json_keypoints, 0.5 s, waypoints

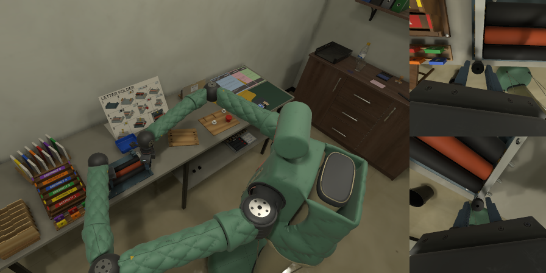R 718 120 893, -1 1 -100, 41 -91 -1, 35. L 802 349 894, -1 0 -100, -52 -85 0, 35. Base. Camera 107 757 2052, 29 -63 -72, -86 -50 9
{"right": {"points": [719.1, 118.9, 1012.5, 707.0, 145.4, 892.9, 729.4, 95.0, 892.1]}, "left": {"points": [802.7, 348.9, 1014.5, 787.6, 325.7, 894.5, 816.4, 372.7, 894.5]}, "base": [0.0, 0.0, 0.000]}

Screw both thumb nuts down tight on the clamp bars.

{"right": {"points": [719.4, 118.9, 1012.4, 690.4, 120.8, 892.7, 746.1, 119.1, 892.1]}, "left": {"points": [802.8, 348.3, 1013.7, 815.5, 325.0, 893.5, 788.9, 373.2, 894.0]}}
